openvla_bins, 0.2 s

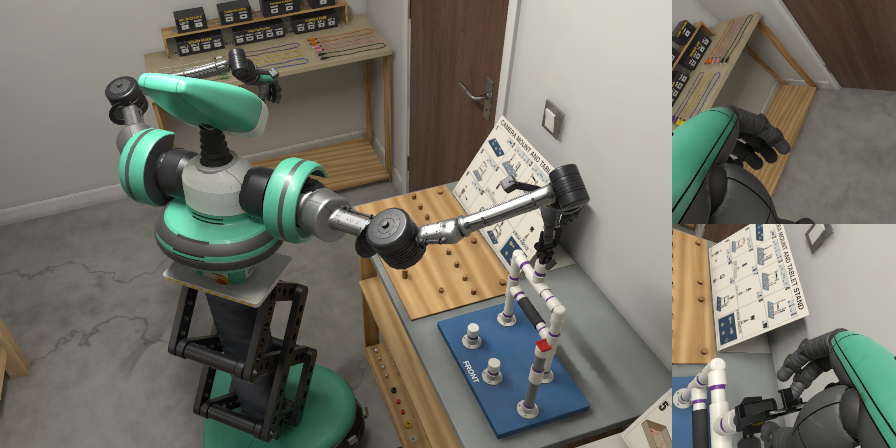R 438 12 1263, 8 75 66, 33 -64 69, 33, tips 15 26 125, 21 80 125, 4 69 125, -9 33 67, -20 34 61. L -206 -374 1935, 7 75 66, -41 63 -66, 60, tips 15 -9 124, 21 -84 125, 4 -84 125, -13 -85 122, -28 -87 109. Base. Camera 1298, -7 -75 -66

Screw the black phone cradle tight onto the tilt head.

128 129 127 127 123 123 89 128 128 128 128 128 128 128 128 128 128 128 128 128 128 128 128 128 128 128 128 128 160 128 128 128 128 128 128 128 128 128 128 128 128 128 128 128 128 128 128
